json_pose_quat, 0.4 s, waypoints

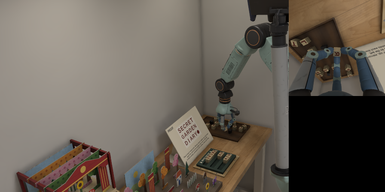R 446 75 66, 0 0 -100, 38 92 0, 18, tips 0 -18 147, 16 10 147, -12 7 146. Base. Camera -822 1017 943, 86 -33 -39, -40 -91 -10
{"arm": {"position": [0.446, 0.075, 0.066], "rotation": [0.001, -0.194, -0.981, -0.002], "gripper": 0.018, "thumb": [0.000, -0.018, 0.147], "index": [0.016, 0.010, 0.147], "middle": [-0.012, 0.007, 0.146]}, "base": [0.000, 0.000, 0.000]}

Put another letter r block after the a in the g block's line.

{"arm": {"position": [0.367, 0.155, 0.070], "rotation": [0.008, -0.419, -0.908, -0.004], "gripper": 0.003, "thumb": [0.000, -0.012, 0.145], "index": [0.010, 0.004, 0.144], "middle": [-0.008, 0.004, 0.144]}}
